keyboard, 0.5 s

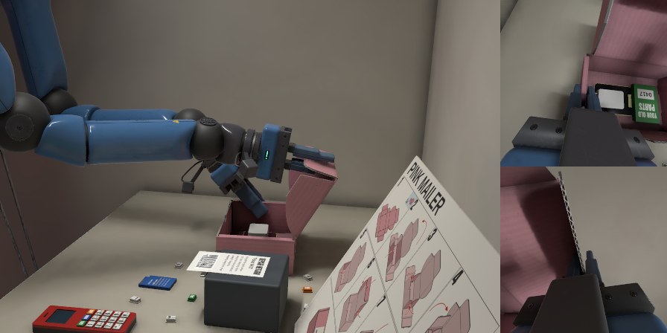R 144 246 1037, 98 15 -11, 15 -99 -2, 12. L 32 379 1175, 67 74 -9, -14 1 -99, 13. Base. Camera 1233, 1 24 97, 100 -3 0

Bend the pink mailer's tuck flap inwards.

R> a9 r7 j6 z33 L> z25
